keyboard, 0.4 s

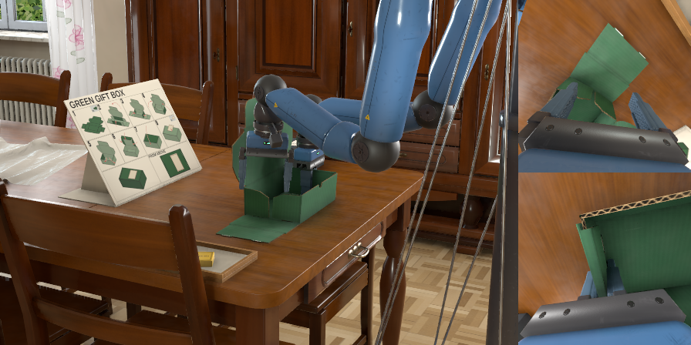R 131 622 2102, -1 100 0, -46 0 -89, 14. L 11 530 1849, -6 100 4, -100 -6 -1, 94. Base. Camera 636, 0 26 97, 100 0 0

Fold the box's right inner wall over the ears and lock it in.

R> x4 L> a35 f11 s55 i1 q25 l1
